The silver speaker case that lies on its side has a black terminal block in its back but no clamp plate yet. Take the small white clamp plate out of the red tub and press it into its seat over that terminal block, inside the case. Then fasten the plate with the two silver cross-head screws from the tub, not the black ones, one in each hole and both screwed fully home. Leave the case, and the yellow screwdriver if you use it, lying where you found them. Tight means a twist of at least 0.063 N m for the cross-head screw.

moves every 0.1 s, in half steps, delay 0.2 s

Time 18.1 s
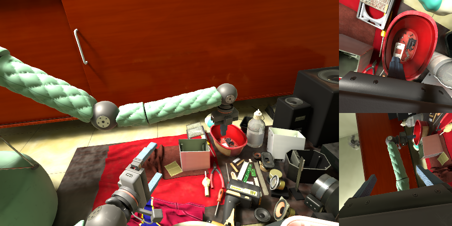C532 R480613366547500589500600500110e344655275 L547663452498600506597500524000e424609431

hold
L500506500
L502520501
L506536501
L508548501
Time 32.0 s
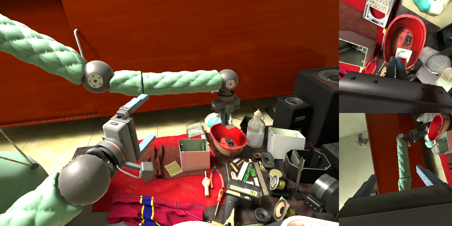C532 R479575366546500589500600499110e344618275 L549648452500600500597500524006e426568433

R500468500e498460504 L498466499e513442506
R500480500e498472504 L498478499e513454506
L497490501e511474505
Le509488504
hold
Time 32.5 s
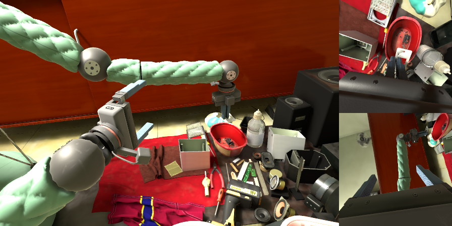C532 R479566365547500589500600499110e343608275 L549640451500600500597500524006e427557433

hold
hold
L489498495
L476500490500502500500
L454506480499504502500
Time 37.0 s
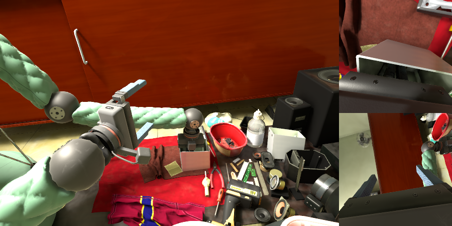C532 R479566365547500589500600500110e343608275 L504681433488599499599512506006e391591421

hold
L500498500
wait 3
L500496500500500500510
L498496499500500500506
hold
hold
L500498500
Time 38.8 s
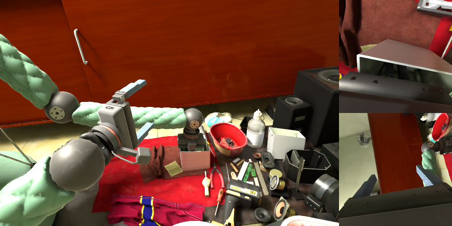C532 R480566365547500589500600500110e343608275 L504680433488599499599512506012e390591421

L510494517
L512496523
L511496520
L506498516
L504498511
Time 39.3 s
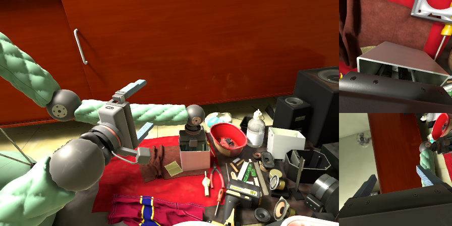C532 R480566365547500589500600500110e343608275 L507678436488599499599512506016e393590423

hold
L501496503
hold
hold
hold
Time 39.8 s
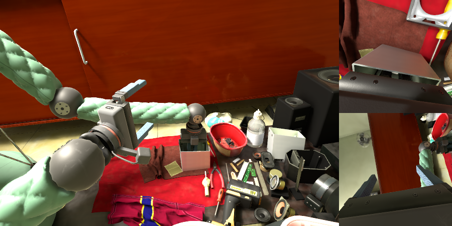C532 R479566365547500589500600500110e343608275 L508678439488599499599512506016e394589424

L502498490
L502498479
L505498474
L504500476
L503504484
L499508493
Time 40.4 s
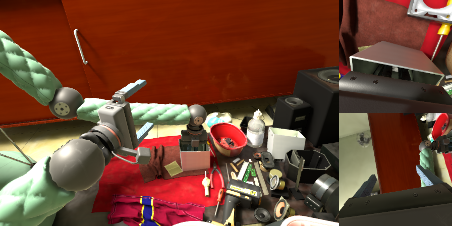C532 R480566365547500589500600500110e343608275 L509678435488599499599512506016e395588422

L496510498
L496510500
L498508499
L498508499
L496512498
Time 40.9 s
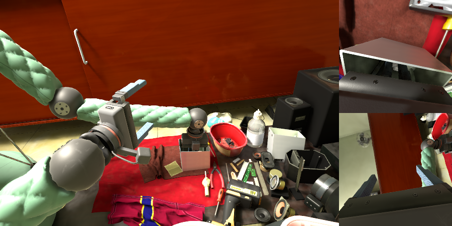C532 R480566365547500589500600500110e343608275 L509681433488599499599512506016e396588422

R499498502 L496516500
L496520500
L494522499
hold
hold
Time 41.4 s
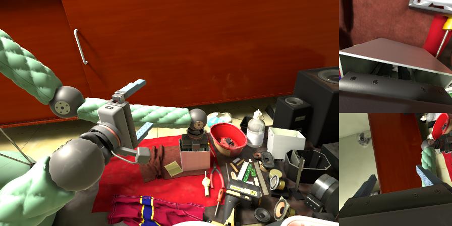C532 R479566365547500589500600500110e343608275 L509682433488599499599512506014e397587422

hold
L494508498
L496494498e499498508
L498484499
L499478502
L500480511
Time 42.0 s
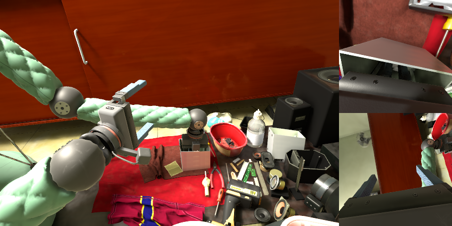C532 R480567365547501589500600500110e343608275 L509681433488599499599512506015e396588422

L497488523
L494494528
L495494526
L497494516
hold
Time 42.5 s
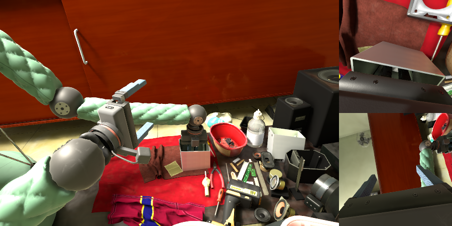C532 R479566365546500589500600500110e343608275 L508678437488599499599512506016e395589424

hold
hold
hold
L502484496
L502468494
L506446492
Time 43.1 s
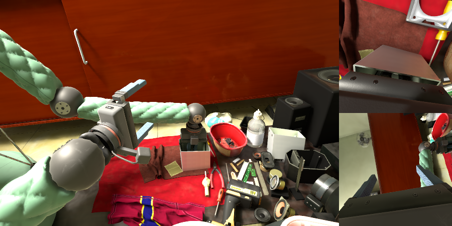C532 R479566365547500589500600500110e343608275 L508678439488599499599512506016e394589425

L508430491
L512424492
L514430497500504500500
L521446507500514500500
L526460516499528497500
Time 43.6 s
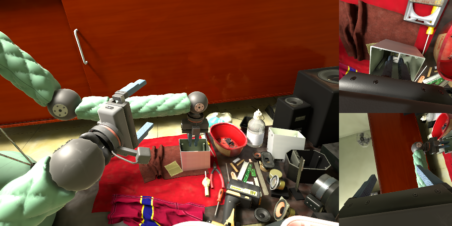C532 R479566365546500589500600500110e343608275 L510662437488599499599512505016e393590423

L529472523499550497500
L531476524496570498497
L530476526496588498500
L530476526496598498500
L530478526497604501500
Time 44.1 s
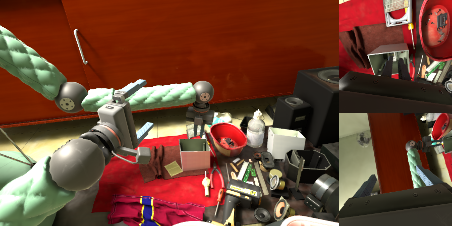C532 R480566365547500589500600500110e343608275 L518653442490599502592511463013e398586429

L532476527499604502500
L532476527498604504500
L530476526500604504500
L532474527502604505503
L531478524501604507500
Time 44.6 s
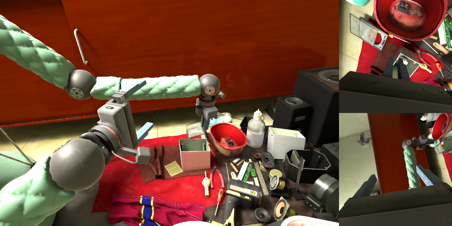C532 R479566365547501589500600499110e343608275 L526648449493599509523511403013e404580443

L531476524502602510496
L530476526504604511500
L533474525505604513500
L530476526504602515500
L531474524504602515500
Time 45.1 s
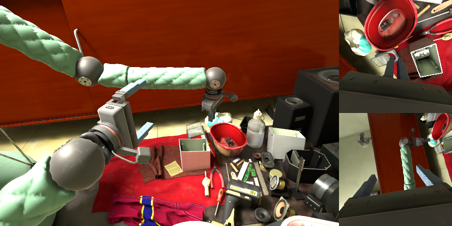C532 R479566366547501589500600499110e343608275 L535643455498599517433511427010e411571454

L530474526507598514500
L533474525507588514500
L529476523505570513500
L525476522505546509500
L521480518502528505500
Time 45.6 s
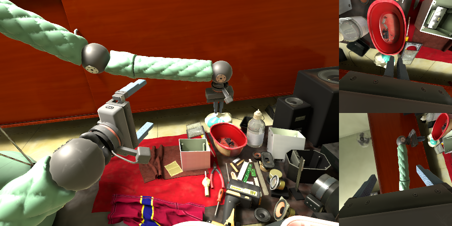C532 R479566366547501589500600499110e343608275 L544637462501597523400500505010e418560461

L515486511501514503500
L509488508
hold
hold
hold
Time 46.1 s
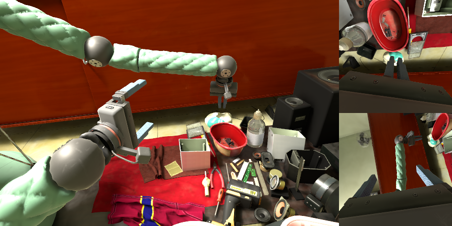C532 R479566366547501589500600499110e343608275 L548634466502597524403496524010e424554461

hold
hold
L496496498
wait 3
R498500499 L498498499
R498508499e504510502 L498506499e508502491
R498520499e504524502 L498518499e508516491
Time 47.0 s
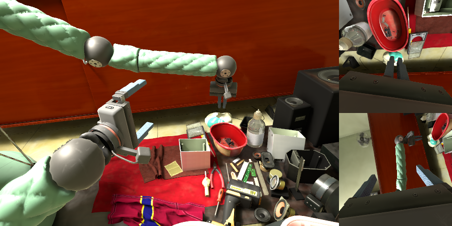C532 R479566366547501589500600499110e343608275 L548634466502597524403496524010e423554461

R500532500e506536502 L500530500e508530491
R500542500e504542502 L499540497e508538486
R500550500e501544503 L498550499e509538484
R498550499e499542502 L498550499e510536482
R498544499e501542503 L499542502e508536486
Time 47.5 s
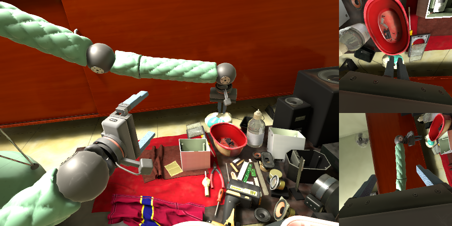C532 R479575366546501589500600499110e343615275 L548643466502597524403496524010e424561461

R498540499e504544502 L498538499e507538488
R500540500e504544502 L498538499e507538490
R500540500e504542502 L498538499e507538488
R498540499e504542502 L500538500e507536488
R498540499e504544502 L498540499e507538488
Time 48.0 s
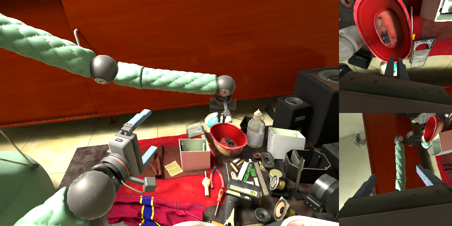C532 R479588366547501589500600499110e342626275 L548655466502597524403496524010e424572460

R500538500e504542502 L498538499e507538490
R500538500e504542502 L498538499e507538490
R498538499e502542501 L500536500e507538490
R498542499e501544503 L500540500e507540490
R500540500e503544503 L498538499e507540490
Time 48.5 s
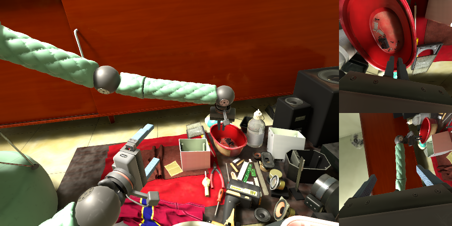C532 R479599366547501589500600499110e343638275 L548667466502597524403496524010e424584460

R500540500e504544502 L498538499e507540490
R500534500e504542500 L500532500e505540493
R498526499e506540501 L499524502e503538497
R498512499e504524502 L499512502e504522495
hold
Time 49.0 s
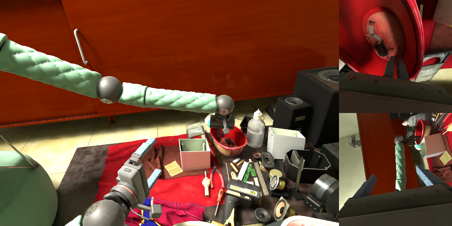C532 R479610366547501589500600499110e343650275 L548678466502597524403496524010e424596460

hold
hold
R500500500
hold
L498502499498498499500
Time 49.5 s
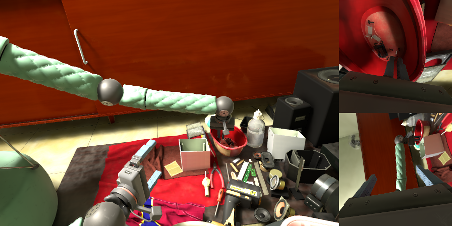C532 R479611365547501589500600499110e343653275 L548679466502597524403496524010e424599461

L497512501496494498500
L497522503496492498500
L498524506
L498518504
L498512504
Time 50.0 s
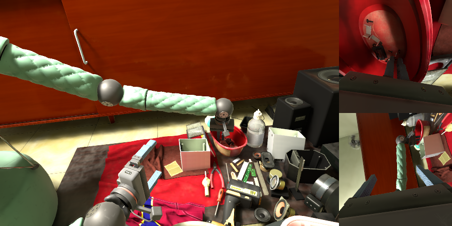C532 R479611365547501589500600499110e343653275 L548683466502597522402497520010e424599460

L499510502
L499508502
L499504502
hold
hold
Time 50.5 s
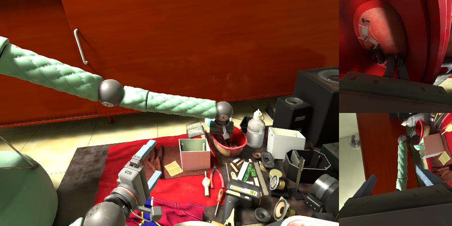C532 R479611365547501589500600499110e343653275 L548687467502597522402497520009e425598457

hold
L500498500
L502498501501500498490
hold
L497498501500500500500
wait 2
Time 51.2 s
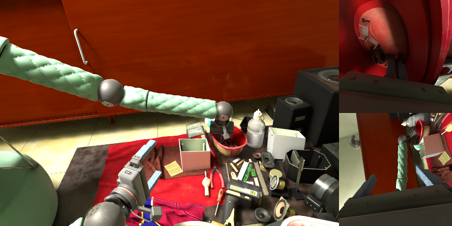C532 R479611365546501589500600499110e343653275 L548687467503597523402498520006e426598457

hold
R500494500 L498496499
R500486500e502488501 L498486499e508480486
R498474499e500474500 L500474500e510468487
R498462499e499464502 L500458500e510456487
R498454499e502460501 L498452499e507454490
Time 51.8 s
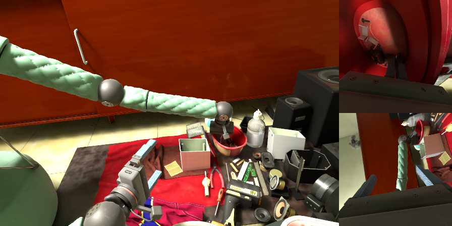C532 R480610366546501589500600499110e343652275 L548686467502597522402497520005e426597457

R500444500e506456501 L497444501e504454495
R500446500e506456501 L497444501e505452493
R500454500e502458501 L498452499e507452488
R498458499e502458501 L499454497e509452484
R498456499e502458501 L498454499e508452486
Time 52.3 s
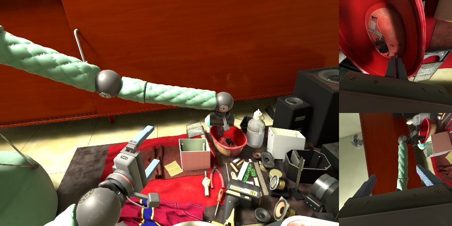C532 R479598365546501589500600499110e344641275 L548674468502597522402498520005e425587458

R498454499e502458501 L498454499e509452489
R500456500e501458503 L498456499e510450487
R500458500e501458503 L498456499e510450487
R500456500e501458503 L498454499e508450486
R498454499e502458501 L499452502e507452488
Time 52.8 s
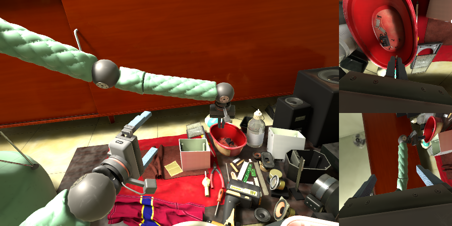C532 R479587365547501589500600499110e344630275 L548663468502597523402498520005e425575458

R498454499e502458501 L498452499e510452487
R498456499e502458501 L498454499e510450487
R500458500e501458503 L498456499e511450485
R500456500e503458503 L497456501e511450485
R498458499e501458503 L498458499e511450485
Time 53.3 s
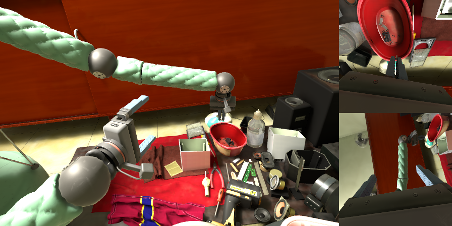C532 R479576365547501589500600499110e344619275 L548651467502597522402498520005e425564458

R498464499e499458502 L498462499e513448480
R500476500e499468502 L498472499e514456478
Le512474481
hold
R498496499
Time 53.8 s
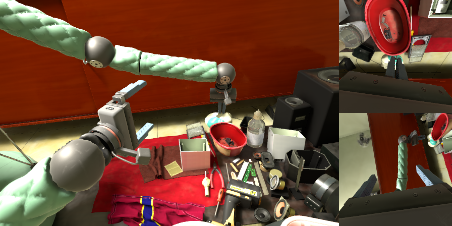C532 R479566365547501589500600499110e343608275 L548642467502597522402498520005e425553457

hold
hold
R503508503500500500497 L490492489
R509522508501500498488 L481490474499496497500
R518546514 L464490452496484494500
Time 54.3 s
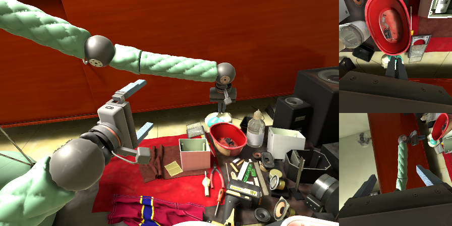C532 R479566365547501589500600499110e343608275 L548642468502597522402498520005e425553457

R527566518500500496487 L451488431493470491500
R535586524501500494500 L442486416490452487500
R539598526501500492487e514506554 L440484411486438481500
R540608528501500492500e518506564 L436484405483432479500
R542608529499500491488e524504565 L436484407482430481500
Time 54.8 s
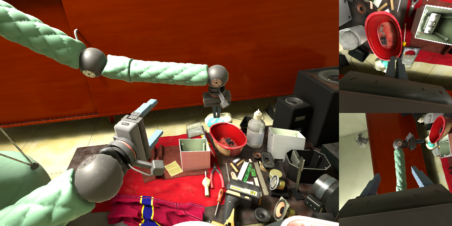C532 R485581370546499589503600500085e344609281 L538640453505598519400505499005e412567462

R544608530500500489500 L436484405480430485500
R544608530500500489500 L436486405480430487500
R542608529499500491500 L438486406480430487500
R542604529499500491500 L439484408479434489500
R539594532 L442486416483448493500
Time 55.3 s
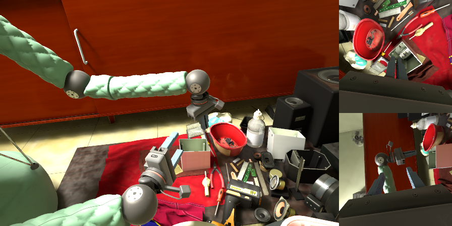C532 R497611377545493589512599501060e350609298 L522636429513599508423515438005e392586454

R537578536499500497500 L450488428489466495500
R531554539 L466490448494482498500
R525532543498502499500 L477492466
R521514546 L490494487
R518504549
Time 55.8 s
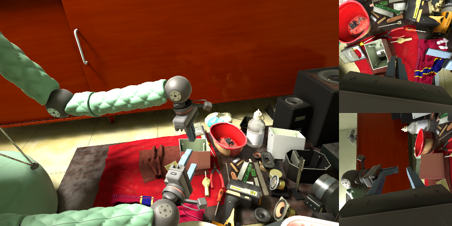C532 R507634387544490589517598502060e364606313 L508633409518598501455509411005e378597440

R518500549
R516502548
R517500542
R514500534
R509498525
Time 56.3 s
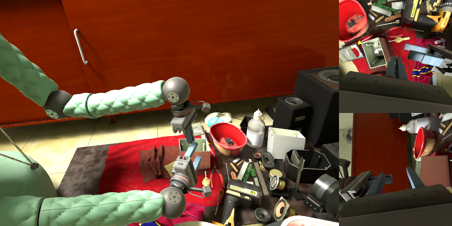C532 R512637400545491589517598501060e371602322 L507633407517598501455509411005e378597439

R504498515
R502498505 L499496497
hold
hold
hold
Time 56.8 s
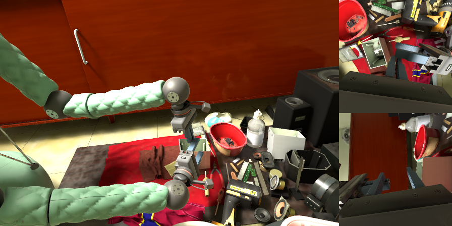C532 R515638406545491589517598501060e375600326 L507633407517598501455509411005e378597439

hold
L500498500
hold
hold
L500496500
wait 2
R498498499 L500496500500500500508
R497498501
R495500502
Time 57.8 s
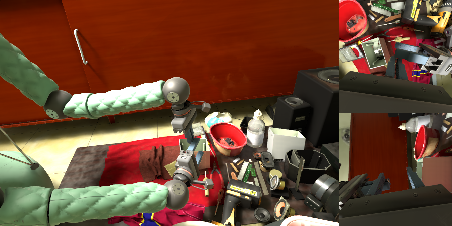C532 R515638406545491589517598501060e375600326 L507633407517598501455509411005e378597439

R495500502 L498498499500500500508
R497500501
R500500500
R500502500 L501496498
R500502500
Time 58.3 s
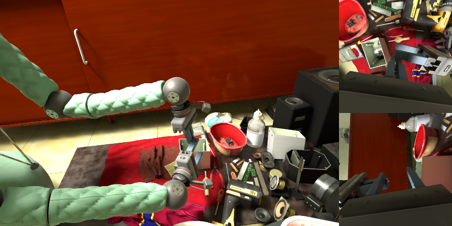C532 R514638406545491589517598501060e375600327 L507633407517598501455509411006e378597439

R500502500
R500502500
hold
hold
hold
